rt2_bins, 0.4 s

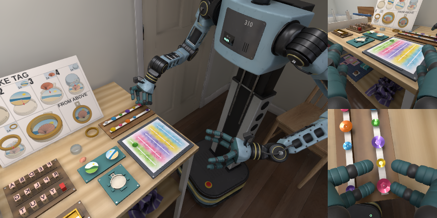R 496 -178 859, 60 8 -79, 13 -99 0, 21, tips 19 -19 109, 19 19 109, -19 19 109, -19 -19 109. L 382 241 925, 82 -57 -7, -57 -82 -2, 112, tips 19 66 131, 19 -66 131, -19 -66 131, -19 66 131. Base. Camera 762 541 1500, -38 -64 -66, -88 48 4

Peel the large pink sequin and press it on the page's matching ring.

0 129 128 123 129 128 127 206 128 128 128 128 128 128 128 128 128 128 128 128 128 128 128 128 128 128 0 128 128 128 128 128 128 128 128 128 128 128 128 128 128 128
